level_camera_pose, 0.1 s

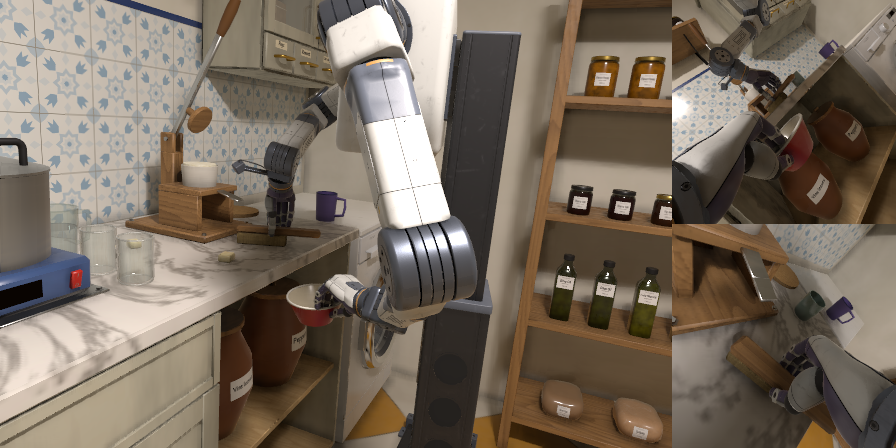R -147 294 1230, 0 100 0, -12 0 99, 30, tips 17 24 124, 21 69 125, 4 67 125, -13 65 121, -28 63 109. L 21 402 972, -42 76 50, 33 64 -69, 0, tips 15 -39 124, 20 -54 125, 4 -51 125, -13 -53 121, -27 -50 108. Camera 1216, 2 21 98, 100 -7 0
R463574558500600500488500599030t500500500i500500500m500500500r500500500l500500500 L505601493458576550533564431000t500500500i500500500m500500500r500500500l500500500

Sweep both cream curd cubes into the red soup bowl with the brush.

R463574558500600500488500599015t503538484i500477492m501487495r501495499 Lt495468483i499524488m501509495r501505498l502501500
